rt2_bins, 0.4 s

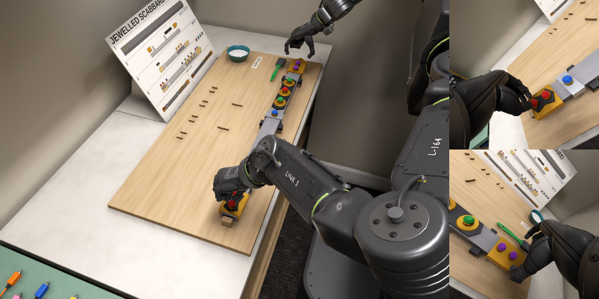R 421 -328 95, 0 1 -100, 100 0 0, 42, tips 13 2 101, 13 77 103, 5 36 63, -8 34 56, -18 33 50. L 421 310 94, 0 0 -100, -100 -1 0, 4, tips 13 -31 104, 20 -48 105, 5 -48 105, -8 -34 55, -18 -33 49. Base. Camera 237 763 744, 28 -64 -71, -93 -37 -3

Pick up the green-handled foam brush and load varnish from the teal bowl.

0 154 138 128 145 127 128 196 129 138 125 129 119 123 128 128 128 128 128 128 128 128 128 128 128 128 128 128 128 243 128 128 128 128 128 128 128 128 128 128 128 128 128 128 128 128 128 128
